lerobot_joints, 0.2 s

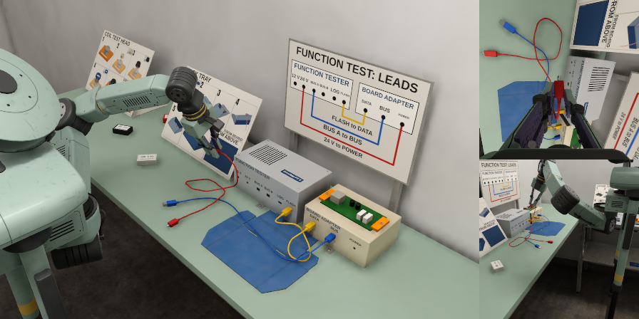R joints -67 115 55 113 73 97 27, 667 5 237, 41 2 -91, 90 11 41, 16. Torso joints 585. Base. Camera -49 -868 909, 58 62 -53, 73 -68 0
{"j1.pos": -66.5, "j2.pos": 115.4, "j3.pos": 54.7, "j4.pos": 112.6, "j5.pos": 73.0, "j6.pos": 96.6, "j7.pos": 27.1, "grip.pos": 13, "t1.pos": 584.6, "forward.pos": 0.0, "left.pos": 0.0, "turn_left.pos": 0.0}

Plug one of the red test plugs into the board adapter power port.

{"j1.pos": -56.6, "j2.pos": 115.1, "j3.pos": 56.0, "j4.pos": 110.3, "j5.pos": 74.4, "j6.pos": 97.8, "j7.pos": 33.2, "grip.pos": 0, "t1.pos": 585.0, "forward.pos": -0.1, "left.pos": 0.1, "turn_left.pos": 0.0}
